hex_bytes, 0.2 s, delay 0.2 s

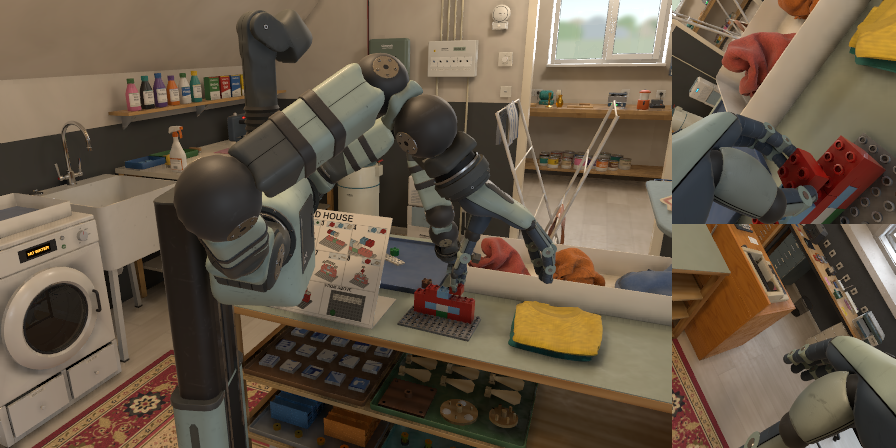R 196 260 598, 0 100 0, 99 0 -12, 81, tips 13 -10 103, 18 89 104, 3 90 105, -11 90 102. L 306 599 1275, -1 100 -1, -49 -2 -87, 26, tips 14 -19 104, 20 -58 105, 6 -58 105, -8 -36 47. Base. Camera 701, -1 31 95, 100 2 0

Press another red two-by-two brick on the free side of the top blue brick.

8008008008008008000008008008008008008008008008008008008007F6804847800800800DB47F1801801800800800800800800800800800800800800
